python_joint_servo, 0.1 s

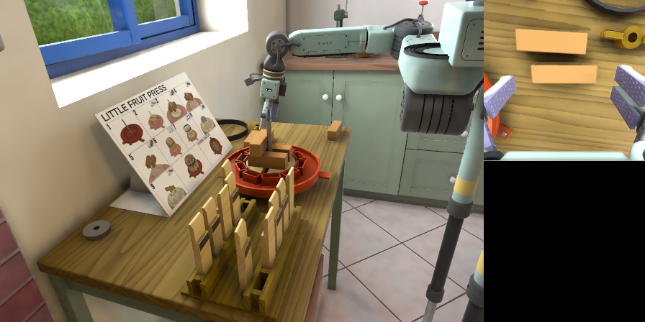R joints 90 100 -86 107 -81 81 11, 654 -274 857, 17 2 -99, 12 -99 0, 114. Torso joints 607. Base. Camera 329 721 1259, 35 -82 -46, -93 -36 -7
arm.servo_j([1.578, 1.748, -1.509, 1.875, -1.413, 1.406, 0.190])
arm.gripper.move(0.114)
torso.move(0.607)
base.move(0.000, 0.000, 0.000)

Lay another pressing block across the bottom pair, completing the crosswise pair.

arm.servo_j([1.577, 1.738, -1.523, 1.879, -1.426, 1.396, 0.191])
